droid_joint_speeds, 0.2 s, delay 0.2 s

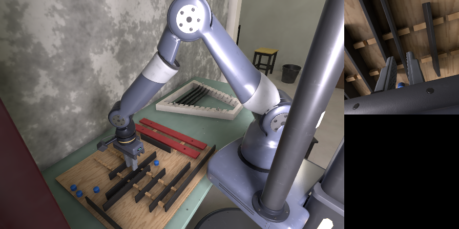R joints -51 49 88 0 42 124, 353 357 71, 0 -1 -100, 96 29 0, 20. Torso joints 529. Base. Camera -171 535 615, 70 -49 -53, -59 -81 -3

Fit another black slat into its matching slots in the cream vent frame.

[0.01, 0.01, 0.00, 0.00, -0.01, -0.01, 0.82, 0.000, 0.000, 0.000, 0.00]
